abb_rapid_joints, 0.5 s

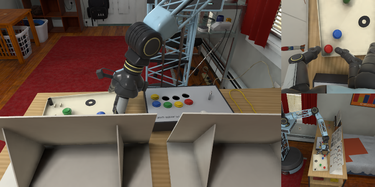R joints -23 73 -56 92 62 38 123, 782 -259 55, 9 -34 -94, -99 -9 -6, 43, tips 0 -35 176, 30 125 157, 0 32 178, -30 125 157. Torso joints 584. Camera 1319 -152 537, -81 -3 -59, -4 100 0
MoveAbsJ [-22.6,73.1,-56.3,92.5,62.0,37.7,122.6], vmax, fine, tool0;
g_MoveTo 43.3;
Set_thumb [0.0,-34.5,176.0];
Set_index [30.3,124.6,157.1];
Set_middle [0.0,32.1,177.8];
Set_ring [-30.3,124.8,157.0];
Set_torso [584.0];

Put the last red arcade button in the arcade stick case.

MoveAbsJ [-21.9,74.1,-55.1,92.0,62.8,36.5,122.3], vmax, fine, tool0;
g_MoveTo 43.0;
Set_thumb [0.0,-34.6,176.3];
Set_index [30.3,124.7,157.4];
Set_middle [0.0,32.2,177.8];
Set_ring [-30.3,124.8,157.2];
